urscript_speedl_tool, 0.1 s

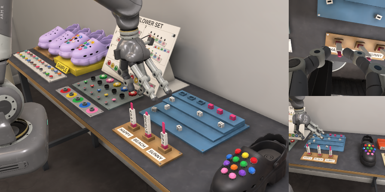R -68 522 1088, 2 100 -1, 67 -2 -74, 23, tips 0 -25 176, 30 125 157, 0 22 178, -30 124 157. Base. Camera 666, -3 45 89, 100 7 0

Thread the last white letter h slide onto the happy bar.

speedl(in_tool([0.175, -0.034, 0.127, -0.01, -0.01, -0.35]), a=5)
rq_move(215)
set_thumb([0.000, 0.000, 0.000])
set_index([0.000, 0.000, 0.000])
set_middle([0.000, 0.000, 0.000])
set_ring([0.000, 0.000, 0.000])
set_base([0.000, 0.000, 0.00])
